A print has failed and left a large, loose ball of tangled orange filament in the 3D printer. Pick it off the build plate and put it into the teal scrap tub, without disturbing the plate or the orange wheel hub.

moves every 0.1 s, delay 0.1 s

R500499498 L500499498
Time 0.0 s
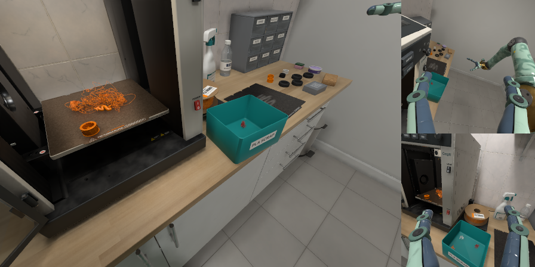C541 R565502330415507552549480585083t500451596i500549597e582441292 L478451296582520553557461427083t500550596i500451597e406447221

R500500498
R500504498e502505497 Le501502501
R500509498e503510496 L500498498e502505500
R500512499e502514496 Le502506500
R500514499e502516497 Le503507500
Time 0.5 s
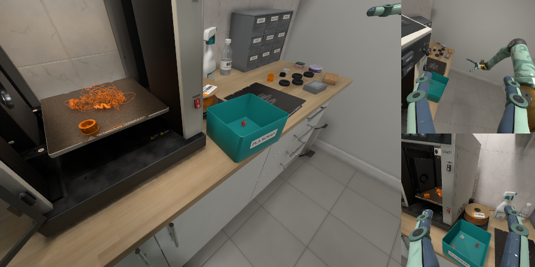C541 R565503330415507552549480585083t500451596i500549597e583442291 L478450296582520553557461427083t500550596i500451597e407446221

R500516498e502518498 Le503508500
R499517498e501518498 Le503509500
R499516498e501518498 L499500498e503509500
R500514498e501516498 Le503508500
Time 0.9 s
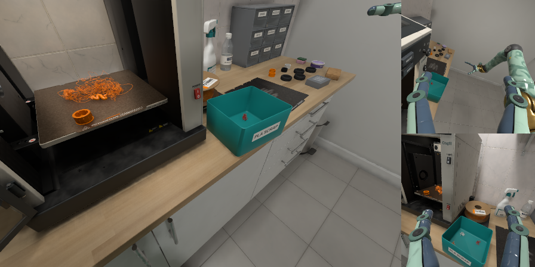C541 R562508331414507551549480585083t500450596i500549597e581447291 L476448296582520554557461427083t500550596i500451597e405447221

R500511498e501513499 Le502506501
R500507499e501508499
Re502504498
L500500498
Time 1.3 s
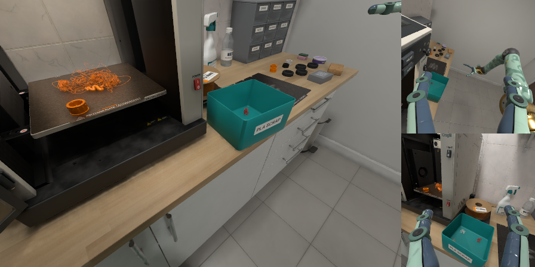C540 R564501331414507551549480585083t500450596i500549597e583440290 L477435296582520554557461427083t500550596i500451597e408438221

hold
hold
hold
R499501498
R494506498498499500500
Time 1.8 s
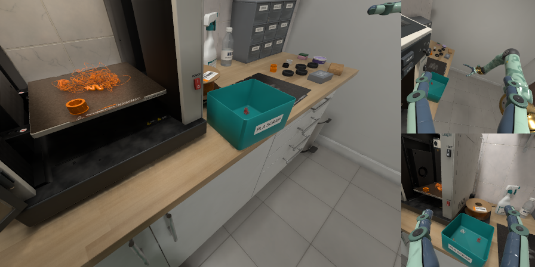C541 R567503332415507552550480585083t500451596i500549597e586442291 L480437298582520553557461427083t500550596i500451597e410440223

R486515499493498500500
R476525499488496500500
R466535498485495499500
R457542495482493498500
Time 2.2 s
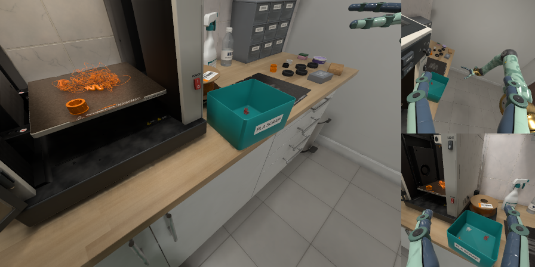C541 R561510332413512548547489588083t500451596i500549597e586446293 L480437298582520553557461427083t500550596i500451597e410440223

R448545490479491497500
R441546485478490496500
R436544481479490495500
R434539478481491493500
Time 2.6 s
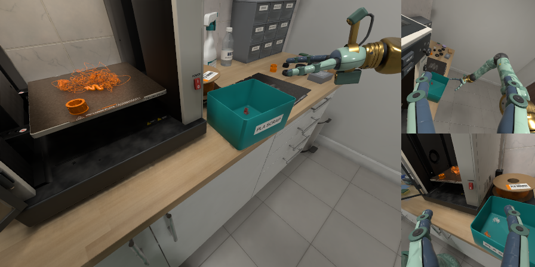C541 R542527329409525534537510592083t500450596i500549597e585457298 L480437298582520553557461427083t500550596i500451597e410440222

R435532476484492492500
R438524477487493491500
R442517480490495491500
R448510484493498491500e490538502
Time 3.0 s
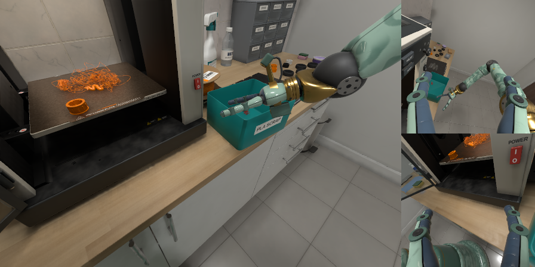C541 R511544319410542511527533590083t500450596i500549597e584474301 L480437298582520553557461427083t500550596i500451597e410440222

R455503489495501491500
R464498493497504492500e490532497
R471495497499505493500
R478494500500507495500
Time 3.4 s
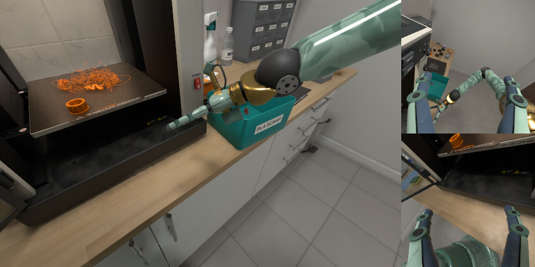C541 R492546314416554507531537587083t500450596i500549597e580489301 L480437298582520553557461427083t500550596i500451597e410439222

R484494501500506496500
R490494501500505497500
R494495501500503498500
R498498499
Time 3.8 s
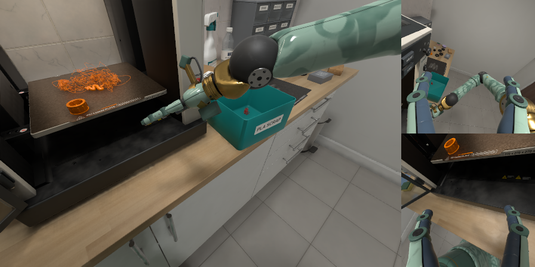C541 R484544315420559515541535584083t500450596i500549597e577497300 L480437298582520553557461427083t500550596i500451597e410440223

R500499498500501500500
hold
hold
hold
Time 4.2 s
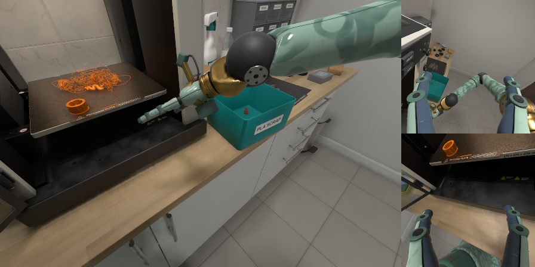C541 R484544315421559516543535583083t500450596i500549597e577498299 L480437298582520553557461427083t500550596i500451597e410440223

hold
hold
R500499498
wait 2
R501499498
Rt500497499i500503499
Rt500489494i500511494
Rt500482488i500518488
Rt500481485i500520485
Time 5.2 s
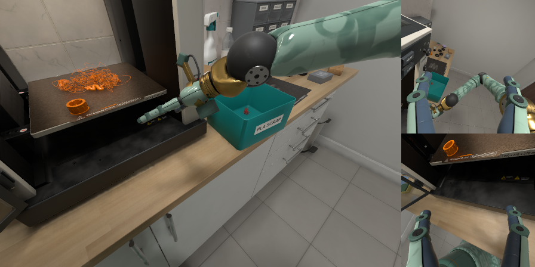C541 R484544315421559516543535583083t500446595i500552595e577498299 L480437298582520553557461427083t500550596i500451597e410440223

Rt500487488i500515487
Ri500508492
hold
hold
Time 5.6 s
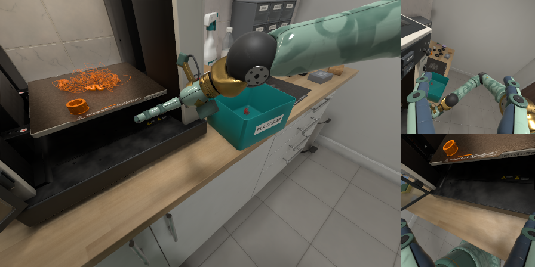C541 R484544315421559516543535583083t500427580i500571582e577498299 L480437298582520553557461427083t500550596i500451597e410440223

R490497505501501496500t500501501i500499501
R480494512501502492500t500507507i500497503
R471491519501503488500t500507507i500490508
R467490523502505486500t500501501i500500499
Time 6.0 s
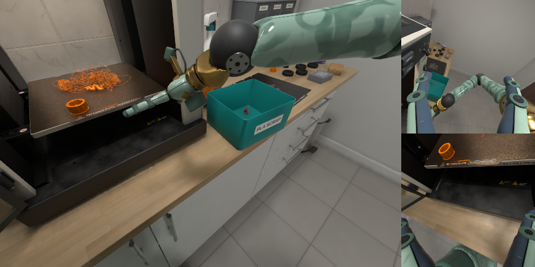C541 R478543319426565518547531582083t500431583i500568585e573501301 L480437298582520553557461427083t500550596i500451597e410440223

R464489526502506485500t500501500i500497502
R463488528501506485500
R463488528500507485500t500502501i500499499
R463488528500508485500t500503503i500501498
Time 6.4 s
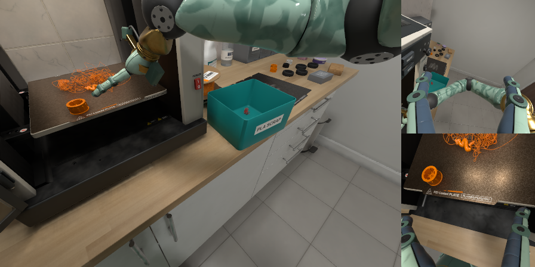C541 R463538331444579525560518578083t500433585i500561591e552507308 L480437298582520553557461427083t500550596i500451597e411440222

R464489526501508486500t500502502i500502498
R467489524501508488500t500517509i500484507
R472490522500507490500t500502501i500508493
R476491520500506492500t500504502i500505496
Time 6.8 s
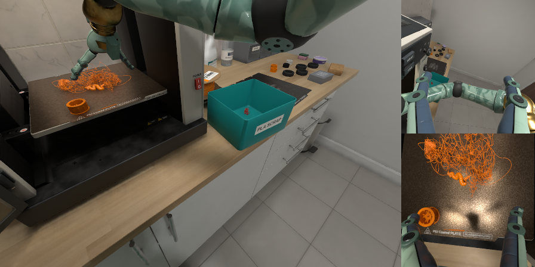C541 R448534343464588530571505571083t500442591i500553596e527505312 L480437298582520553557461427083t500550596i500451597e411439222

R481493517501505495500t500498499i500506495
R486494513t500496498i500504496
R493496508i500504496
Rt500497498i500505495
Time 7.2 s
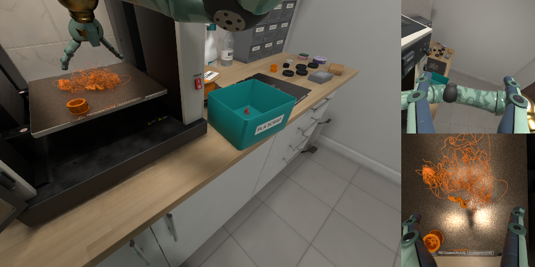C541 R441532350471590533574500567083t500439589i500558593e513499312 L480437297582520553557461427083t500550596i500451597e411439222

Ri500504496
R501499498500500500500i500503496
Ri500503497e499496502
R501499499i500503497
Ri500503497
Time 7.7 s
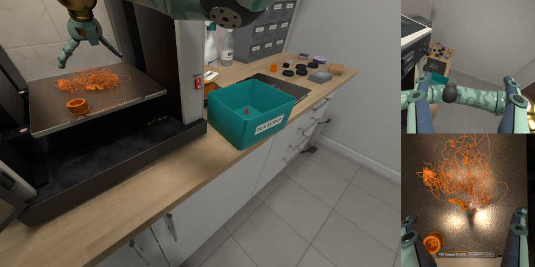C541 R440532350471590533574500567083t500437588i500560592e512498312 L480437297582520553557461427083t500550596i500451597e411440222

Ri500503497
Ri500503497
Ri500503497
Ri500503497
Ri500503497
Ri500503497
Ri500503497
Ri500503497
Ri500503497
Ri500503497
Ri500503497
Ri500503497
Ri500503497
Ri500503497
Ri500503497
Ri500503497
Ri500503497
Ri500503497
Ri500503497
Ri500503497
Ri500503497
Ri500503497
Ri500503497
Ri500503497
Ri500503497
Ri500503497
Ri500503497
Ri500503497
Ri500503497
Ri500503497
Ri500503497
Ri500503497
Ri500503497
Ri500503497
Ri500503497
Ri500503497
Ri500503497
Ri500503497
Ri500503497
Ri500503497
Ri500503497
Ri500503497
Ri500503497
Ri500503497
Ri500503497
Ri500503497
Ri500503497
Ri500503497
Ri500503497
Ri500503497
Ri500503497
Ri500503497
Ri500503497
Ri500503497
Ri500503497
Ri500503497
Ri500503497
Ri500503497
Ri500503497
Ri500503497
Ri500503497
Ri500503497
Ri500503497
Ri500503497
Ri500503497
Ri500503497
Ri500503497
Ri500503497
R499504501i500503497
R496510505i500503497
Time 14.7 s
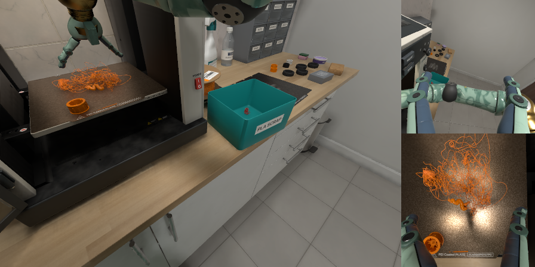C541 R441532350471590532575500567083t500437588i500560592e512498312 L480437297582520553557461427083t500550596i500451597e411439222

R494516507i500503497
R493520508i500503497
R495522506500501501500i500503497
R497520503i500503497
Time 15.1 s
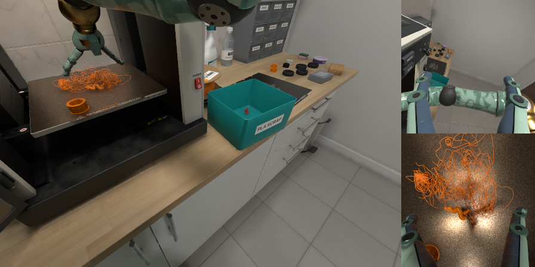C541 R438538354471590532575500567083t500437588i500560592e507498310 L480437298582520553557461427083t500550596i500451597e411439222

R500517500500500500500i500503497
R501513499i500503497
R501508499i500503497
R501503499i500503497
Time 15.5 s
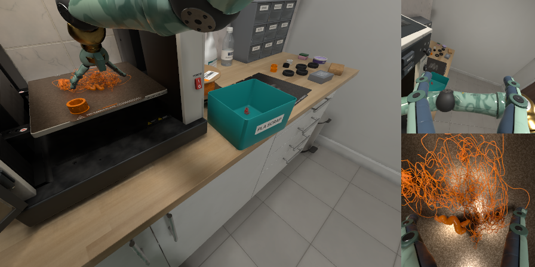C541 R437546355471590532575500566083t500437588i500560592e503499308 L480437297582520553557461427083t500550596i500451597e411439222

Ri500503497
Ri500503497
Ri500503497
Ri500503497
R502498498i500503497
Ri500503497
R503498499i500503497
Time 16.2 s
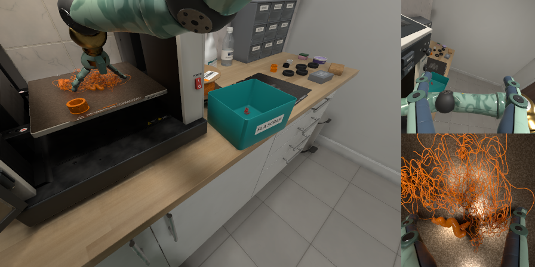C541 R437547355471590532575500566083t500437588i500560592e503499307 L480437297582520553557461427083t500550596i500451597e411439222

Ri500503497
Ri500503497
R501499498i500503497
Ri500503497
Ri500503497
Ri500503497
Ri500503497
Ri500503497
Rt500505503i500509492
hold
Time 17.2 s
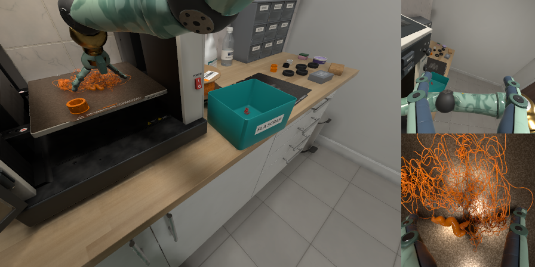C541 R437547355471590532575500566083t500437588i500560592e503499307 L480437297582520553557461427083t500550596i500451597e411439222

Rt500505503
Rt500504503
hold
Rt500504503i500503497
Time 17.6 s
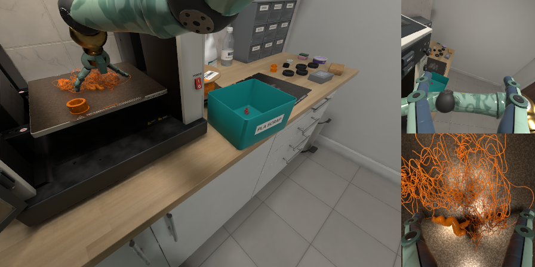C541 R437547355471590532575500566083t500443592i500565587e503499307 L480437297582520553557461427083t500550596i500451597e411439222

Rt500504503i500507493
hold
Rt500505503
Rt500505502
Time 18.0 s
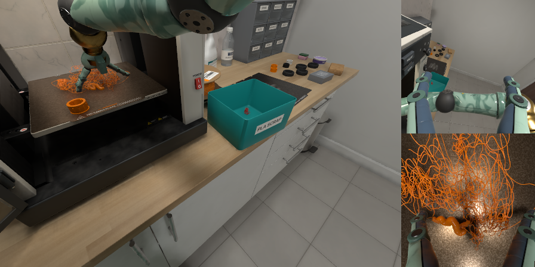C541 R437547355471590532575500566083t500445594i500569584e503499307 L480437297582520553557461427083t500550596i500451597e411439222

Rt500505502
hold
Rt500502501
hold
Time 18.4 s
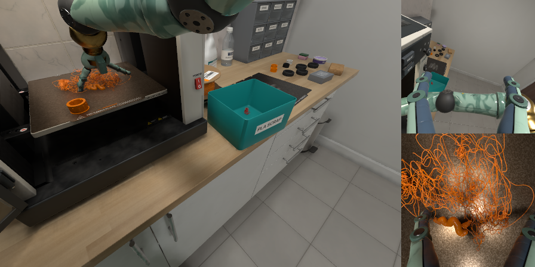C541 R437547355471590532575500566083t500449596i500571582e503499307 L480437297582520553557461427083t500550596i500451597e411439222

hold
Rt500501500i500498502
Rt500505501i500494505
hold
Ri500497503
Ri500499501
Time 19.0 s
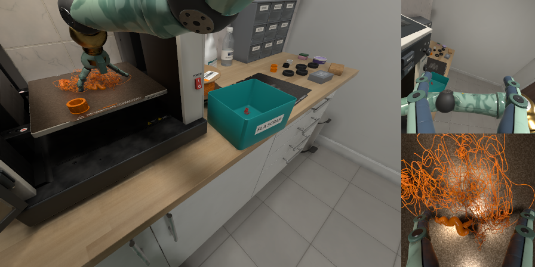C541 R437547355471590532575500566083t500450596i500565588e503499307 L480437297582520553557461427083t500550596i500451597e411439222

hold
hold
hold
hold
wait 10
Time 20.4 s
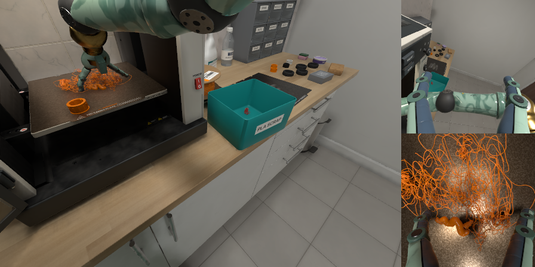C541 R437547355471590532575501566083t500451596i500564588e503499307 L480437297582520553557461427083t500550596i500451597e411439222

hold
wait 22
R502498499
Rt500506502i500497502
Rt500507503i500495504
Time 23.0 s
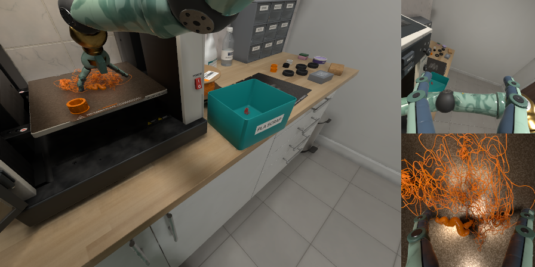C541 R437547355471590532575500566083t500451596i500564588e503499308 L480437298582520553557461427083t500550596i500451597e411439222

Rt500507502i500495503
Rt500507502i500495503
Rt500507502i500495502
Rt500492497i500493503
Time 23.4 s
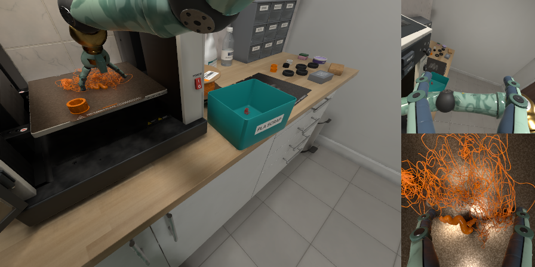C541 R437546355471590532575501566083t500455597i500558592e503499308 L480437297582520553557461427083t500550596i500451597e411439222

Rt500490497
Rt500497498i500498501
R502498499t500505500
R503497500t500507501
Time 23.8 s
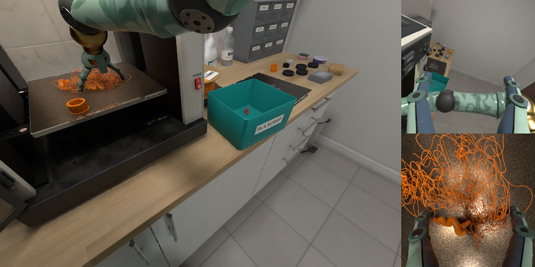C541 R437547355471590532575500566083t500448595i500553595e503499307 L480437298582520553557461427083t500550596i500451597e411439222

Rt500506501
Rt500505501
Rt500504500
hold
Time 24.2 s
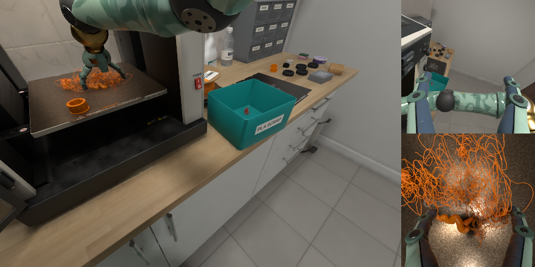C541 R438546355471590532575500566083t500456597i500554594e503499308 L480437297582520553557461427083t500550596i500451597e411439222

Rt500501500
Rt500501501i500491503
Rt500506502i500484505
Rt500508502
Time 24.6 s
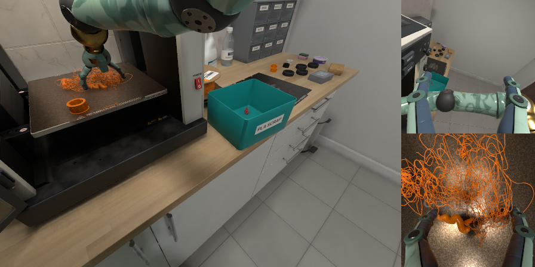C541 R437546355471590532575500566083t500457597i500552595e503499308 L480437297582520553557461427083t500550596i500451597e411439222

Rt500511502i500486504
Rt500513502i500484505
Rt500513502
Rt500516501i500480506
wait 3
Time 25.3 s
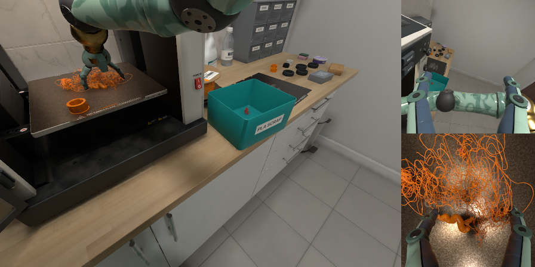C541 R437546355471590532575500566082t500459597i500552595e503499308 L480437297582520553557461427083t500550596i500451597e411439222

R502490497t500513501i500477506
R503480495
R506473489498502500500
R509471481496503500500
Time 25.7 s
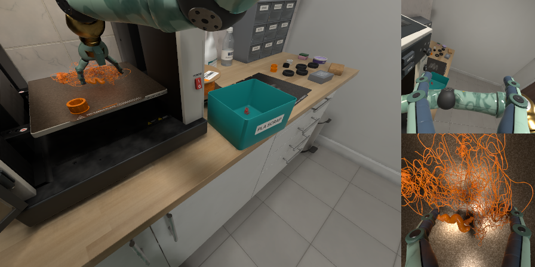C541 R438541354471590532575500566082t500459597i500551596e505499309 L480437297582520553557461427083t500550596i500451597e411439222

R515474469494503500500e523503508
R521481460493504500500
R528490457493504500500
R532496457494503499500
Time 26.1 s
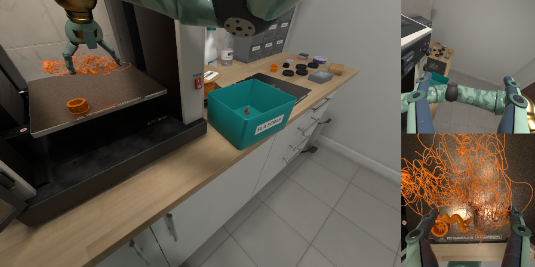C541 R445532340473593526579506561082t500459597i500551596e515501312 L480437297582520553557461427083t500550596i500451597e411439222

R535501459495503499500
R537503461496502499500e534511497
R539505463497502499500i500479505e536508496
R540507464498501498500e536507495
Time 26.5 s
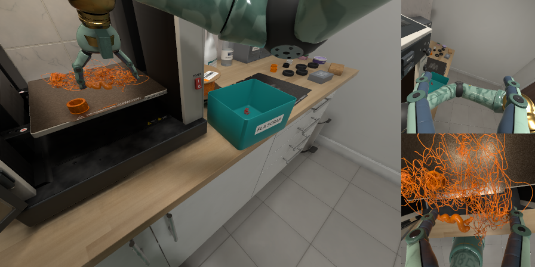C541 R458532326475595521581509558082t500459597i500551596e530507311 L480437297582520553557461427083t500550596i500451597e411439222

R541508466498501498500e536505493
R542508467497501497500e536502492
R543509469497501496500e536499492
R544510472497502495500e535496492
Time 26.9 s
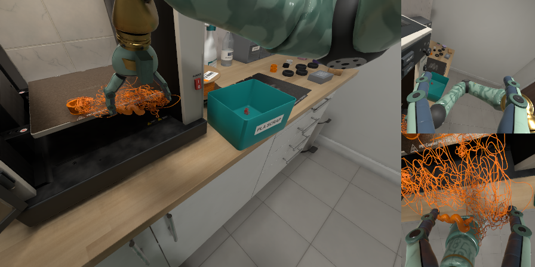C541 R478537309479596517583508556081t500459597i500551596e546509308 L480437298582520553557461427083t500550596i500451597e411440222

R546509477496503492500e535491493
R548508483495504490500
R549507497496506488500
R549505510496509486500
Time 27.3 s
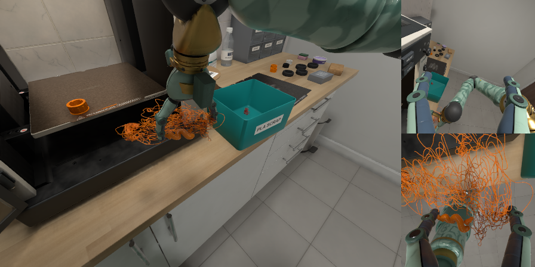C541 R496540301490599513585502552081t500459597i500551596e562505305 L480437298582520553557461427083t500550596i500451597e410440223

R546501522498511487500
R542499530499512488500
R538498535500513489500
R535497538501513491500
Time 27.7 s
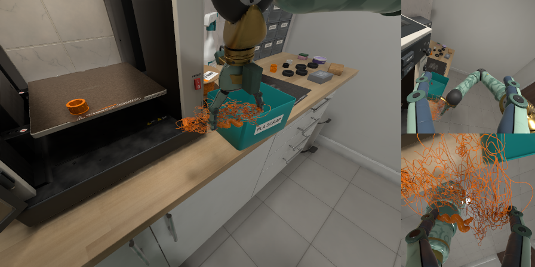C541 R516542310510599509591487539081t500459597i500551596e574493305 L480437298582520553557461427083t500550596i500451597e410440223

R532497541501513492500
R529497543501513493500t500515500i500481505
R524497544502512495500
R519497544502511496500
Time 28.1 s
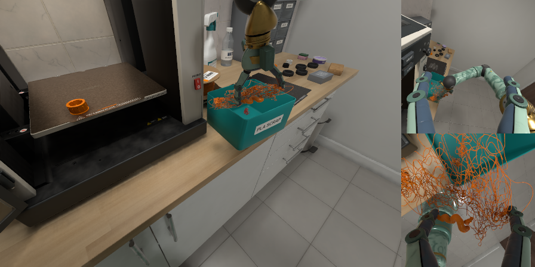C541 R530541328524597507595475520081t500459597i500551596e578484305 L480437298582520553557461427083t500550596i500451597e410440223

R514497540502510498500
R510497535502508499500
R506497529502506500500
R504498523501505500500
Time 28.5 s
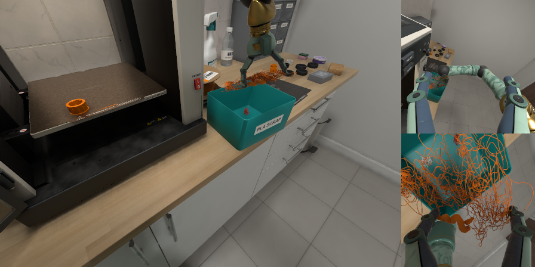C541 R537540347528596505596471504081t500460597i500552595e575487307 L480437298582520553557461427083t500550596i500451597e410440222

R502499513
hold
R500498499501500500500
hold
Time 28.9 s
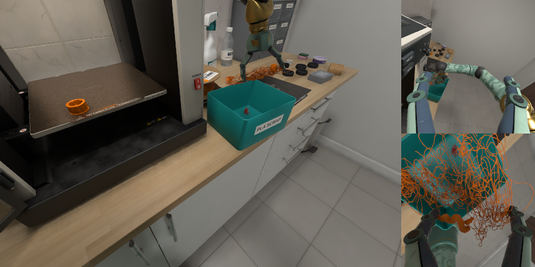C541 R538540352528596504596471501081t500460597i500552595e571489308 L480437298582520553557461427083t500550596i500451597e410440222

R499501498
R498510499
R497519500500501500500
R498526499
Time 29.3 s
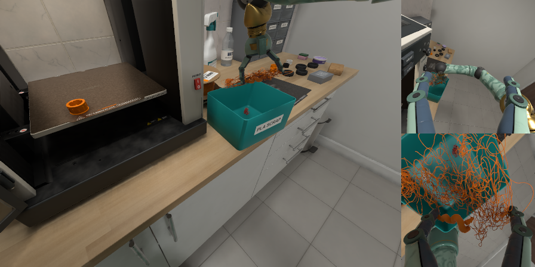C541 R537543353528596505596472501081t500460597i500552595e571490308 L480437298582520553557461427083t500550596i500451597e410440222

R499530499
R500532499500500500500
R500531498e489513500
R500529498
